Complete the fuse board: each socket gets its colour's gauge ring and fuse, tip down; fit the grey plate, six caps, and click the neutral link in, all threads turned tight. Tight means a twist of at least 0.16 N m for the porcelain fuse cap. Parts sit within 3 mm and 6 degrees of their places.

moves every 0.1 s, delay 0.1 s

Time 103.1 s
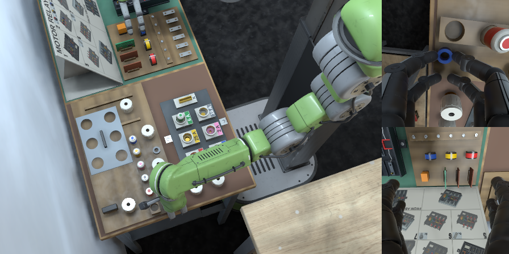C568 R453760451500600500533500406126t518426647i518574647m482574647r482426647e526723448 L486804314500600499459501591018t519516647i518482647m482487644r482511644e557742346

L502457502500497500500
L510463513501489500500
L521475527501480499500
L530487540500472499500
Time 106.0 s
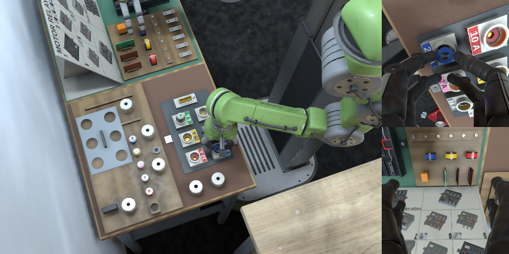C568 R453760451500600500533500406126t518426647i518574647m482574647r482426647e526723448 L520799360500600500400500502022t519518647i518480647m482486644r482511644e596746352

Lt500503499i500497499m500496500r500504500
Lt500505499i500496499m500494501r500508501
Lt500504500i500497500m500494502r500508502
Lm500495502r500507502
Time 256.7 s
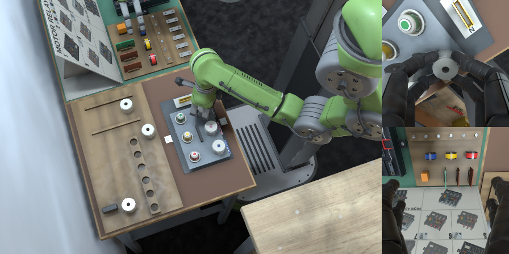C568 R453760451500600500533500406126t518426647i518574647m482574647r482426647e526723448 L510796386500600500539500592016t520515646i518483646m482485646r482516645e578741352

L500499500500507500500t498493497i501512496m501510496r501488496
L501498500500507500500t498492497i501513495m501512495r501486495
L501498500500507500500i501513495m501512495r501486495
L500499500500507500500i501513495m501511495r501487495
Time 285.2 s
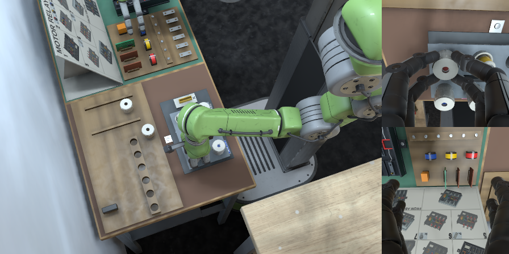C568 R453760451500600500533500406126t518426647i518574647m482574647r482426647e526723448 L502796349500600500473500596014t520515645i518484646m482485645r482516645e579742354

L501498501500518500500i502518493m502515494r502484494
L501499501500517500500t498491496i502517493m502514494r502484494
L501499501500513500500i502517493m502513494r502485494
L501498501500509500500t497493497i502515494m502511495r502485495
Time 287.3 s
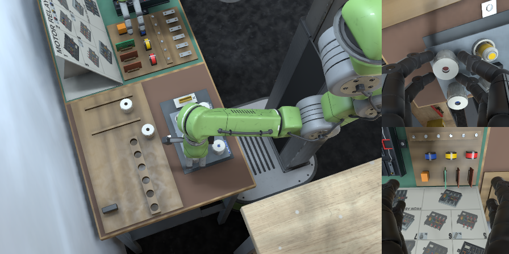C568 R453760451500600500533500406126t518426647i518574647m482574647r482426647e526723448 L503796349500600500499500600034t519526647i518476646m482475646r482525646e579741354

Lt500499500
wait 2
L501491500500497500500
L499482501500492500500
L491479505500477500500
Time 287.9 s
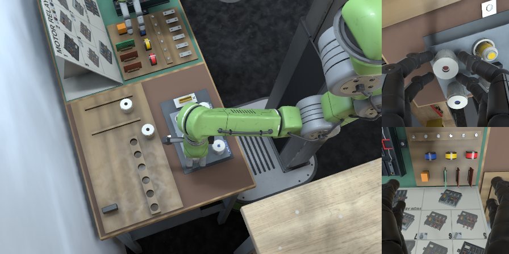C568 R453760451500600500533500406126t518426647i518574647m482574647r482426647e526723448 L502793349500600500495500600033t519525647i518476646m482475647r482525646e579740354

L483481510500460500500
L476487515500450500500
L472493517500446500500
L470496517500445500500
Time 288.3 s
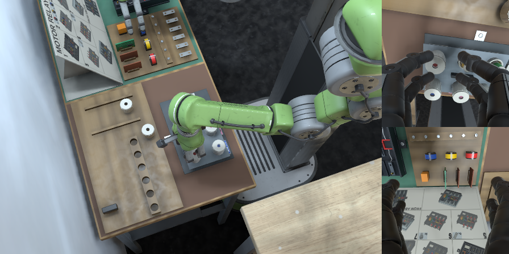C568 R453760451499600500533500406126t518426647i518574647m482574647r482426647e526723448 L494787354500600500440500580033t519525647i518476646m482475647r482525646e568741354

L471498517500445500500
L471499517500446500500
L471500518500446501500
L471500517500445501500
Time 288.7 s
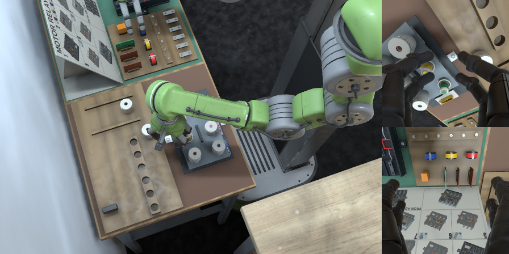C568 R453760451499600500533500406126t518426647i518574647m482574647r482426647e526723448 L481786361501600500401501512033t519525647i518476646m482475647r482525646e554743356

L472502516500445501500
L474507515500447501500
L478512513500452501500
L487515509501466501500
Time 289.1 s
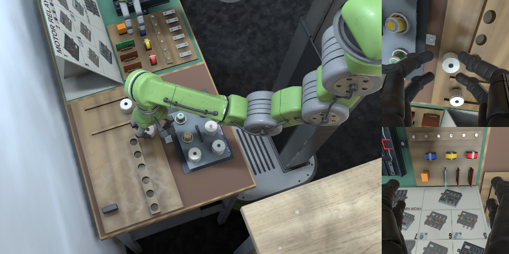C568 R453760451499600500533500406126t518426647i518574647m482574647r482426647e526723448 L469789368501600499422500437033t519525647i518476646m482475647r482525646e542743359

L496515503501481501500
L501510500500492501500
L501503499500497501500
hold
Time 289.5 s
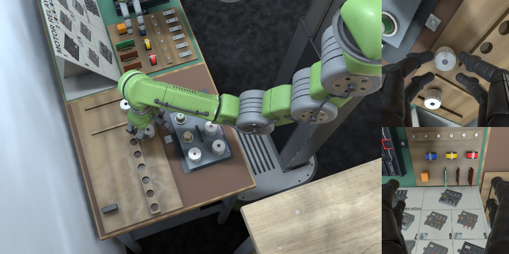C568 R453760451500600500533500406126t518426647i518574647m482574647r482426647e526723448 L466794370501600500441500420033t519525647i518476646m482475647r482525646e542744359

hold
hold
hold
L502504501
L502509501
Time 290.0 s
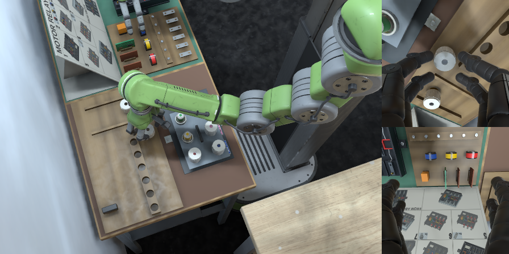C568 R453760451500600500533500406126t518426647i518574647m482574647r482426647e526723448 L466794370500600500441500419033t519525647i518476646m482475647r482525646e542744359

L502512501
L501512500
L501509500
L501505499
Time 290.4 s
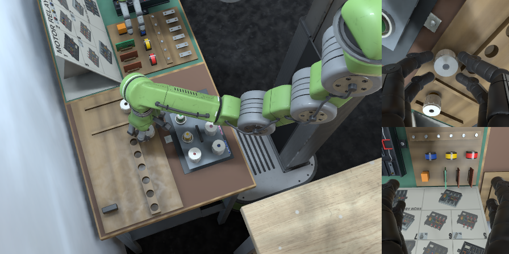C568 R453760451500600500533500406126t518426647i518574647m482574647r482426647e526723448 L467800370501600500441500419033t519525647i518476646m482475647r482525646e542745359

hold
hold
hold
L501500500t500495500i500505500m500505500r500496500
hold
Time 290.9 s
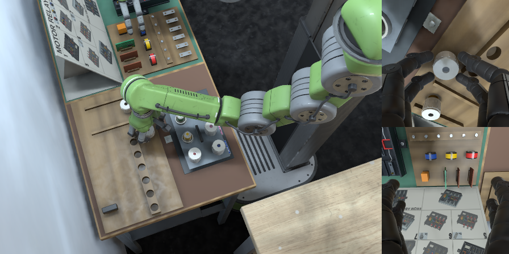C568 R453760451500600500533500406126t518426647i518574647m482574647r482426647e526723448 L467800370500600500441500419033t519525647i518476646m482475647r482525646e543745359

Lt500495500m500505500
Lt500495500i500505500m500505500r500496500
Lr500496500
Lt499500500
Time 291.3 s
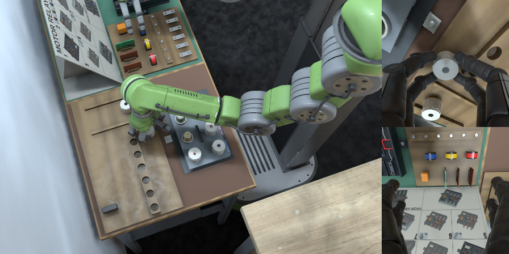C568 R453760451500600500533500406126t518426647i518574647m482574647r482426647e526723448 L467801370500600500441500419021t519518647i518481647m482481647r482520646e543745359

Lt500496498i500506497m500507497r500495498
Lt500490496i500513494m500514494r500488495
Li500512495
Lm500512496
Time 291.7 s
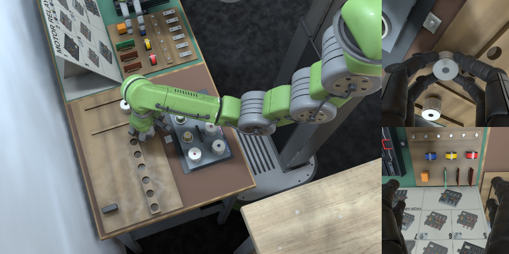C568 R453760451500600500533500406126t518426647i518574647m482574647r482426647e526723448 L467801370500600500441500419016t519517646i518484645m482484646r482518645e543745359

Li500510497
Lr500490497
hold
hold
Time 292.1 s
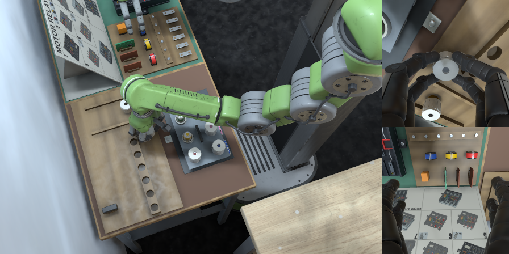C568 R453760451500600500533500406126t518426647i518574647m482574647r482426647e526723448 L467801370500600500441500419016t519516646i518484645m482484646r482517645e543745359

L501491500
L501481500
L501466500500498500500
L503456499500492500500t499491496i500511496m500513495r500489496
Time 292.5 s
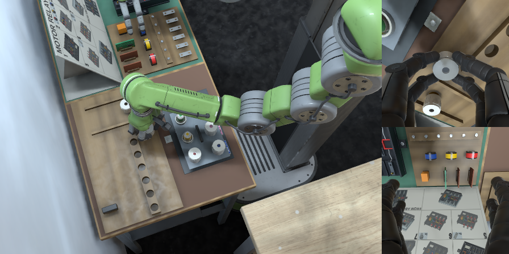C568 R453760451500600500533500406126t518426647i518574647m482574647r482426647e526723448 L467795370500600500441500419016t519516646i518484645m482484646r482517645e542744359

L508462498500475500500t499489496i500513495m500515494r500487495
L514477497500459500500t499488495i500515494m500517493r500485494
L519488497500451499500i500516494m500518493r500484494
L521494496500449499500e514502497
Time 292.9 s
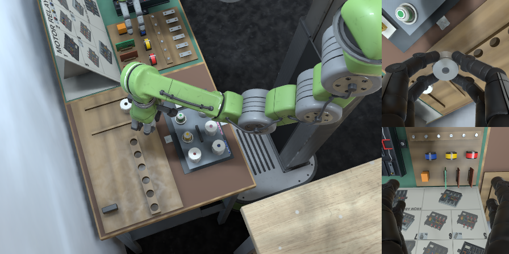C568 R453760451500600500533500406126t518426647i518574647m482574647r482426647e526723448 L470782369499600500480500402015t519516646i518485645m482484646r482517645e544743359

L522497495500448499500r500485494
L522498495500448500500
L523500496500449500500
L522500496500449500500
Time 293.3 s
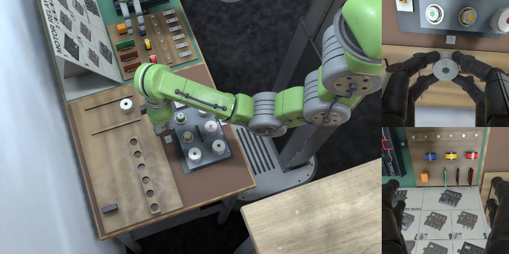C568 R453760451500600500533500406126t518426647i518574647m482574647r482426647e526723448 L479780368499600500554500416015t519516646i518485645m482484646r482517645e552746357

L522500496501449499500
L522501496501449499500
L523502496500449500500
L522503496500450500500
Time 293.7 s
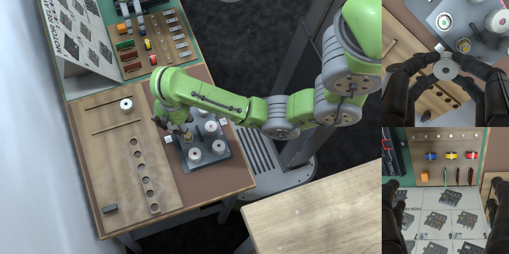C568 R453760451500600500533500406126t518426647i518574647m482574647r482426647e526723448 L489781366500600500597500476015t519516646i518485645m482484646r482517645e561747356

L520506496500452499500
L517508497500456499500
L511509498500467500500
L506509499500479500500
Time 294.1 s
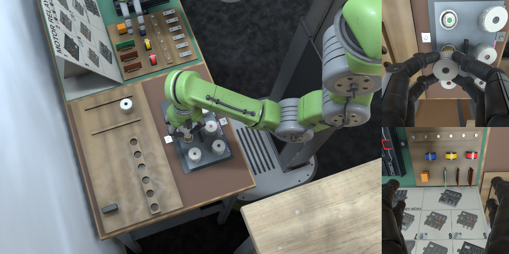C568 R453760451500600500533500406126t518426647i518574647m482574647r482426647e526723448 L496784364500600500591500542015t519516646i518485645m482484646r482517645e568750355

L503506500500490500500
L502502500500497500500t499490496i500512495m500514494r500488496
Lt499492497i500509497m500511496r500491497e503486500
hold
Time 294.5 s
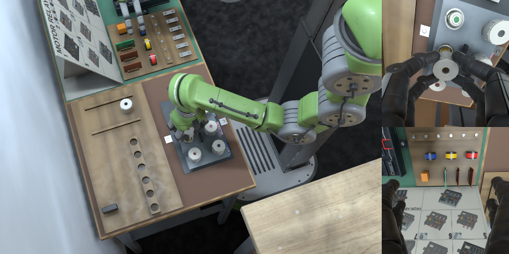C568 R453760451500600500533500406126t518426647i518574647m482574647r482426647e526723448 L497786364500600500584500554016t519516646i518484646m482484646r482517645e569751355

L501500500
L500506500
L500512501
L500515501
L501515500
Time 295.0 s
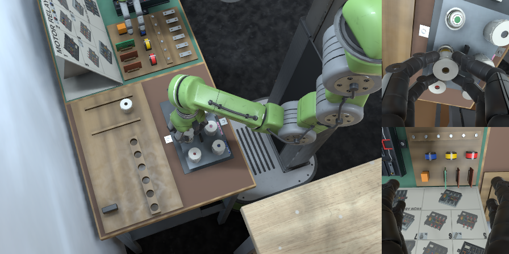C568 R453760451500600500533500406126t518426647i518574647m482574647r482426647e526723448 L497789365500600500584500554016t519516646i518484646m482484646r482517645e569752355

L501511499t499491497i500511496m500513495r500490497
L501506500t499490496i500513495m500515494r500488496
L501503500t499491496i500511496m500513495r500490496
hold
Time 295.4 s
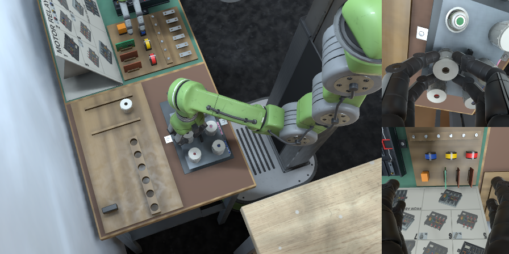C568 R453760451500600500533500406126t518426647i518574647m482574647r482426647e526723448 L497794364500600500584500554015t519516646i518485645m482484646r482517645e570753355

Lt500490496i500512495m500515494r500487495
Lt500488495i500514494m500517493r500485494
L501500500500502500500i500515494m500518493
L501500500500514500500
L501500500500528500500t499488495
